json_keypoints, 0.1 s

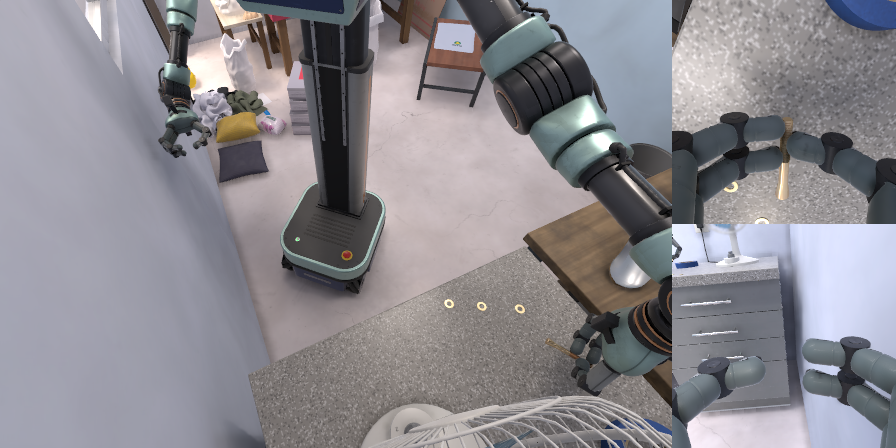R 302 -263 885, 72 68 -11, 69 -73 -3, 23, tips 0 -21 129, 12 20 130, -12 20 130. L 515 650 917, 4 1 -100, 97 -26 4, 1, tips 0 11 130, 12 -8 131, -12 -8 131. Camera 728 348 1455, -50 -23 -84, -36 93 -4
{"right": {"points": [215.2, -345.1, 898.4, 287.1, -247.5, 885.8, 316.7, -278.9, 884.7], "thumb": [0.0, -20.6, 129.3], "index": [11.5, 19.6, 130.4], "middle": [-11.5, 19.6, 130.4]}, "left": {"points": [510.0, 648.6, 1037.3, 525.5, 647.1, 917.8, 505.0, 652.5, 917.0], "thumb": [0.0, 10.7, 129.7], "index": [11.5, -7.5, 130.8], "middle": [-11.5, -7.7, 130.6]}}

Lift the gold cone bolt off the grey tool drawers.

{"right": {"points": [210.6, -335.6, 916.6, 286.2, -241.2, 900.9, 314.6, -274.2, 899.7], "thumb": [0.0, -20.9, 129.4], "index": [11.5, 19.9, 130.5], "middle": [-11.5, 19.9, 130.5]}, "left": {"points": [507.4, 641.2, 1040.9, 523.8, 641.0, 921.6, 504.5, 646.3, 920.6], "thumb": [0.0, 4.8, 126.4], "index": [11.5, -1.6, 127.7], "middle": [-11.5, -1.9, 127.4]}}
